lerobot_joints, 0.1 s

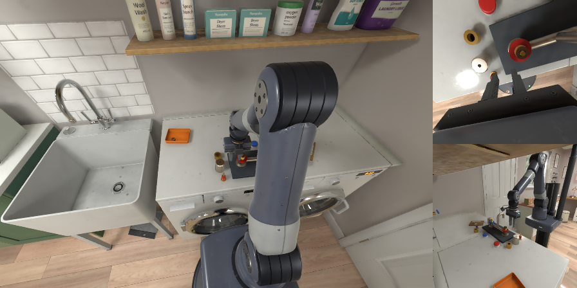R joints 3 30 101 0 49 -1, 451 -21 119, 0 1 -100, -5 -100 -1, 29. Torso joints 548. Camera 18 140 722, 66 -11 -75, -17 -99 0
{"j1.pos": 3.3, "j2.pos": 29.9, "j3.pos": 100.7, "j4.pos": 0.4, "j5.pos": 49.3, "j6.pos": -0.9, "grip.pos": 27, "t1.pos": 548.3}

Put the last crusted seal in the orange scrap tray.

{"j1.pos": 7.9, "j2.pos": 32.3, "j3.pos": 95.2, "j4.pos": 0.1, "j5.pos": 52.4, "j6.pos": -5.4, "grip.pos": 36, "t1.pos": 548.3}
